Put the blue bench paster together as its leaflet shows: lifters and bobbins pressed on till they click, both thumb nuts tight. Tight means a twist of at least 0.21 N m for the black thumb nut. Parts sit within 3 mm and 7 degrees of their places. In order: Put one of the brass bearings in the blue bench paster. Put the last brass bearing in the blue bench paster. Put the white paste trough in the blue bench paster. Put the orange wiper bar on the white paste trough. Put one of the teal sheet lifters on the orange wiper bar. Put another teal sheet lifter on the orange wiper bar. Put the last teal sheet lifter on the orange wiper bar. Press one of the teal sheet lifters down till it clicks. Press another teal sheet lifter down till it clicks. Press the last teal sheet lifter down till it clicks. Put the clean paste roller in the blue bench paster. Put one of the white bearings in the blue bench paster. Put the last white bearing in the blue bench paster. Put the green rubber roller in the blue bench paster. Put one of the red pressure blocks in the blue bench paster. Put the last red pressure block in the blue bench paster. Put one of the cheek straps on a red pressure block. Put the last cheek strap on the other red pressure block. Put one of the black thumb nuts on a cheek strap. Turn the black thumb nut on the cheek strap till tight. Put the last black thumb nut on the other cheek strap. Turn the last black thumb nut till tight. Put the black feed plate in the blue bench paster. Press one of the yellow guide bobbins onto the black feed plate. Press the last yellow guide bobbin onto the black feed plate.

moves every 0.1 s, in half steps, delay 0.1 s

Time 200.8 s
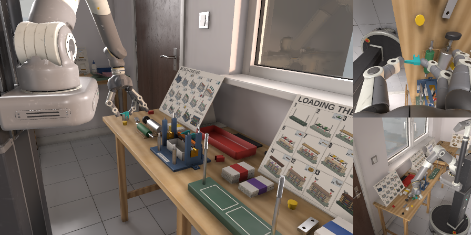C518 R438589536512598483591496541038t500468676i530604672m500530678r470604672e416446488

R525418454i500501500m500494499r500501499
R540442433498498500500t500504499i500501500m500493498r500500499
R549466417498498500500i500499501m500492498r500499501
R553484411500498500500i500497502r500497502
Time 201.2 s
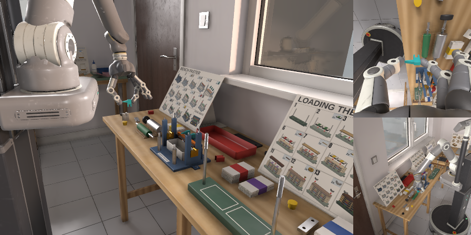C518 R444574525512598484591496542038t500468676i530604672m500530678r470604671e418433474

R553494409500498500500i500497501
R557500410498498500500m500493498r500499501
R562500414498496500500
R569500419r500499500
